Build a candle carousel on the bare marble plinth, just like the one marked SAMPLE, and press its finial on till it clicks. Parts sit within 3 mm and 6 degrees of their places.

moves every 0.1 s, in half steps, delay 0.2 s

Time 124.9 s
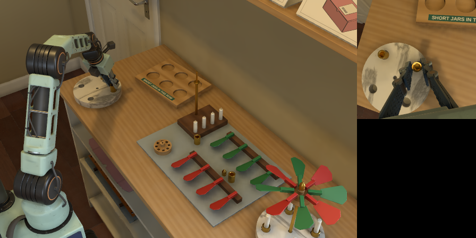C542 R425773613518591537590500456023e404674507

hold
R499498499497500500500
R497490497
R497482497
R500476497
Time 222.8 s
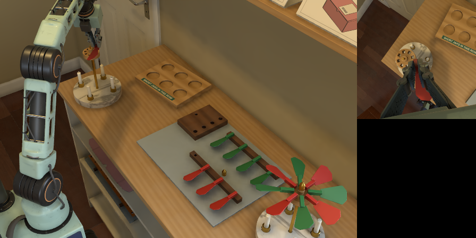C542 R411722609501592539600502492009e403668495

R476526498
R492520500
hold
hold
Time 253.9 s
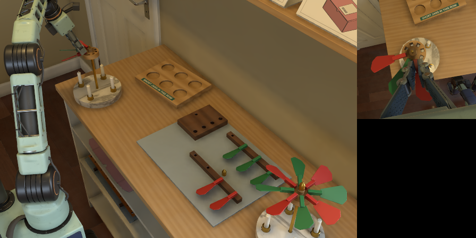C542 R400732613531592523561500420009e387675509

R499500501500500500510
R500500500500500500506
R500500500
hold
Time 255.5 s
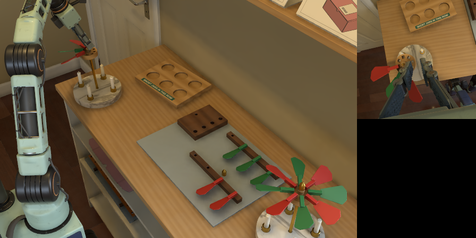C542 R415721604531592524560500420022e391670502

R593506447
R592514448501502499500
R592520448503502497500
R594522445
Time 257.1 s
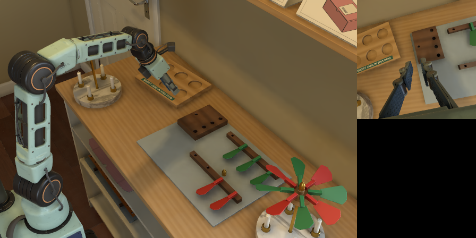C542 R492743561538588528559500419022e405664480

R587534449501500496500
R587534452501500496500
R590534449501502496500
R590534449
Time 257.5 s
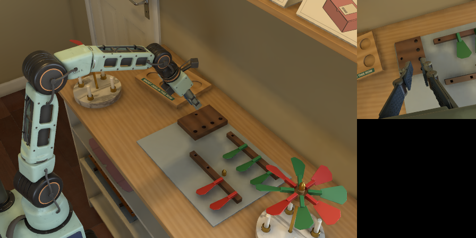C542 R515751548541586530558500419022e413666482

R587536449503500497500
R587538449e556524510
R589540451501502496500e561528508
R580546456e562530501
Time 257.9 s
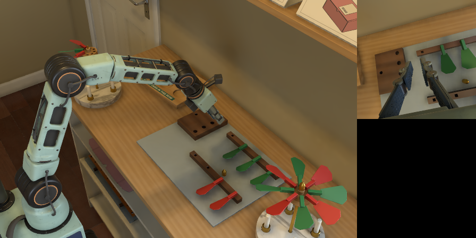C542 R532758538542585531558501418022e426671484

R573548458e559532495
R557544467503500497500e550528494
R536534479
R514518492
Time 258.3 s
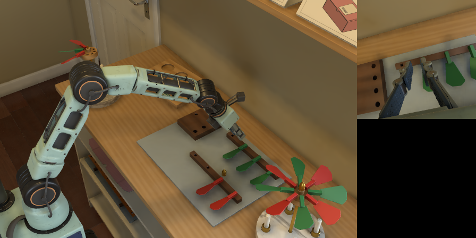C542 R548768530543585531557501418022e439678484

hold
R500500500
hold
R500502500
R499514501
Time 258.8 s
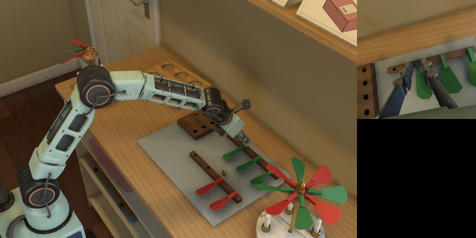C542 R550771528544584531557501418022e441679484

R497528503
R499532501
R499526501
R500514500
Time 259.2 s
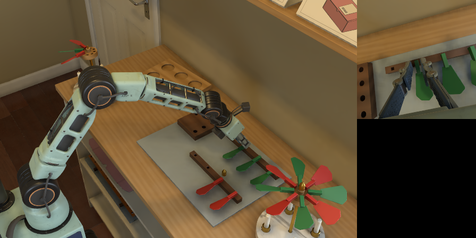C542 R550775529544584531557501418022e442680484

hold
R500500500
R500500500500500500478
hold
hold
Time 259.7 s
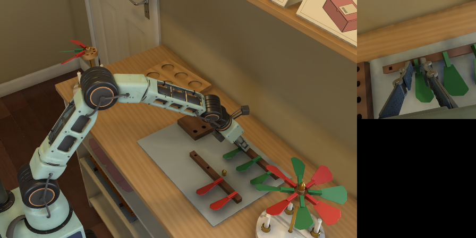C542 R549777529544584531557501418022e443681484

hold
hold
hold
hold
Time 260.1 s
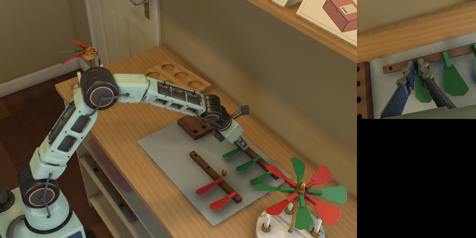C542 R550777529544584531557501418009e443681484

hold
R500484500
R497466500
R490448504500498500500
R480440511499496501500
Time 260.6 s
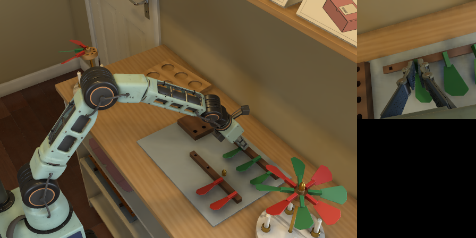C542 R549774529544584532557501418009e441680484

R461430523499492501500
R441428534500488500500
R424434542500486500500
R420446547500484503500
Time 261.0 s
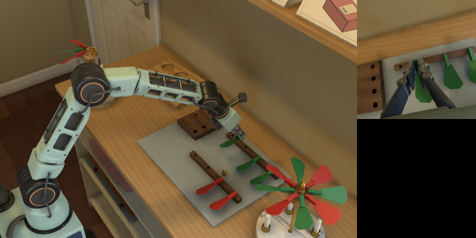C542 R543761532543584533561500421009e432674482

R416456551500482503500
R416460554499482501500
R414464555499482501500
R413468556500482503500
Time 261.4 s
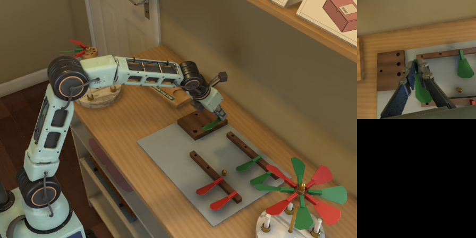C542 R523749544538584538571500430009e420668480

R410472556500480503500
R410472556499480501500
R411470558500480500500
R413472556500480500500
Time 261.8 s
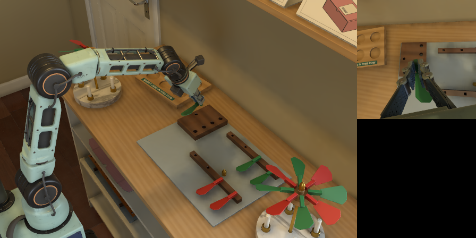C542 R503742556531585543580500441009e411665477

R410474559500478503500
R410472559499480501500
R413472556499480501500
R410472556501478501500
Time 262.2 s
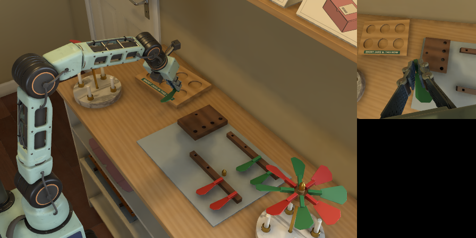C542 R486737567525585546588500452009e405663475

R413474556501480501500
R413472556499480501500
R413472556499480501500
R411474558501480501500
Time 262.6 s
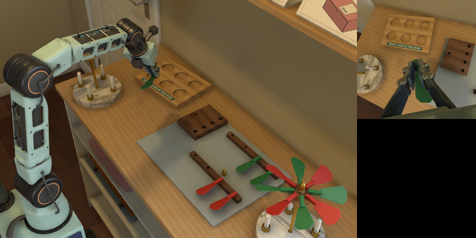C542 R466731579518585549594500466009e401663475

R411474558501482501500
R413474556500484500500
R413478559500484500500
R411482558500484500500
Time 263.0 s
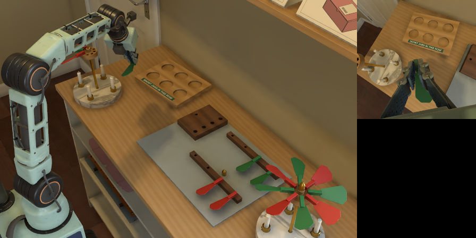C542 R447725592510586551598501479009e400663478

R414486558500486500500
R415490556501488501500
R435498545501490501500
R458504532
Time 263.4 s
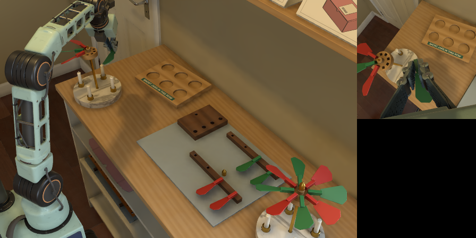C542 R425721606504586551600500491009e401665485

R480502517501498501500
R493502504
hold
hold
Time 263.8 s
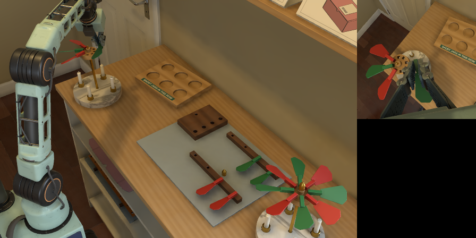C542 R419721610503586551600501494009e401665488

R482500498500500497500
R458502496500500494500
R438504496500502492500
R434508494500502492500
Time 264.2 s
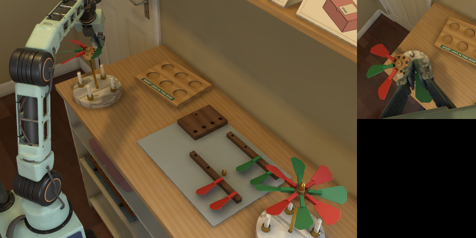C542 R417721610503586552600500494009e399665486

R449518496500502494500
R472528497
R492522500
hold
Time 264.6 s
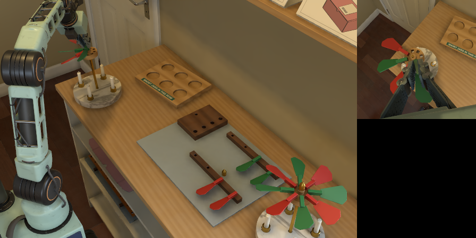C542 R404724609509585552600495492009e396664484

hold
hold
hold
R501504499
R501510499
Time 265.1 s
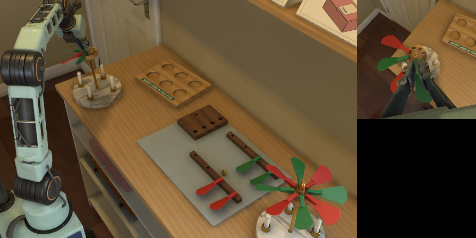C542 R404726609508585552600495492009e396664484

R500512500
R500510500
R500510500
R500512500
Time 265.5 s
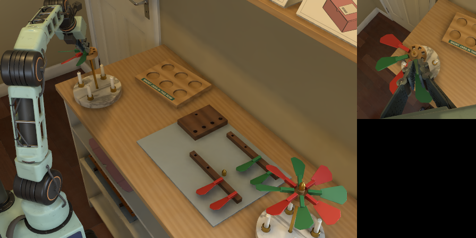C542 R404728608508585552600495492009e396664484

R500512500
R501512501
R503508500
R501506499
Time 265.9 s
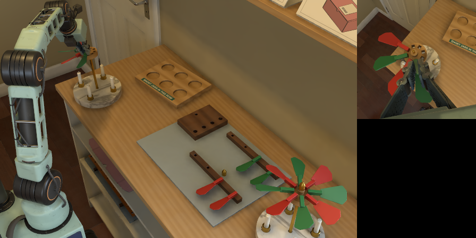C542 R404731608508585552600495492009e396664485

hold
hold
hold
R499500501500504500500
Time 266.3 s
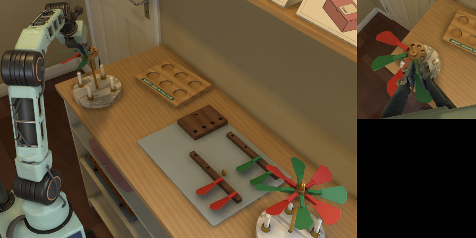C542 R404732608508585552600495492009e396664485

R496500501500510500500
R494500503500518500500
R494500503501524501500
R493498504501530501500
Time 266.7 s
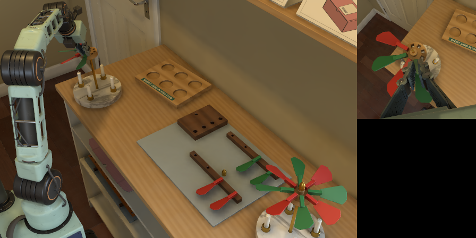C542 R403732609513585551598495482009e395664485

R491498503501534501500
R490500504501536501500
R491500505503536503500
R493500507503536503500
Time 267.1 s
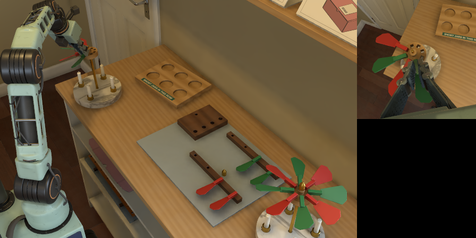C542 R402731609523585547592497461009e393665489

R493498507501536501500
R493500507500536503500
R494500508501536501500
R494500508501532501500
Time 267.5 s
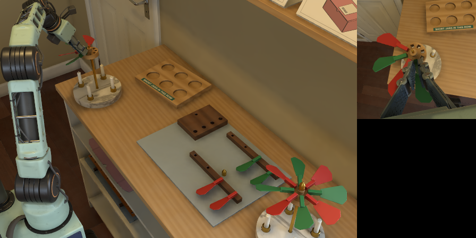C542 R400731611533585540578499438009e391668496

R493500507501528501500
R497500506501520501500
R499500504501514501500
hold
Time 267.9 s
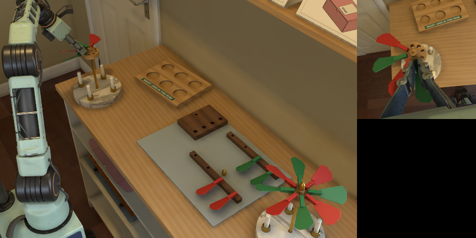C542 R399731612540586533563501423009e388671503

hold
hold
R500500500500500500510
R500500500500500500506
hold
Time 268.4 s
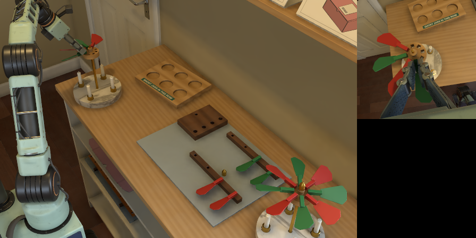C542 R399731612540586532561501421009e388671504

hold
hold
hold
R500482500
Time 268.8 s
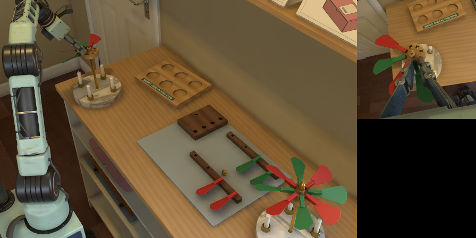C542 R399731612540586532561501421015e388671504

R500466500500500500507
R506462497
R520466492
R547472480
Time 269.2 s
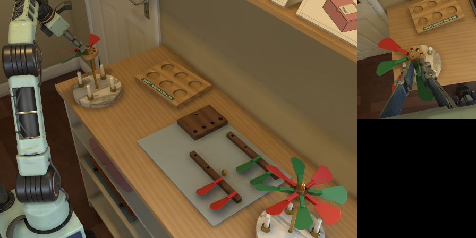C542 R400725612540586532561501421022e388671503

R573478466500502500500
R590488455
R596498450
R596508444
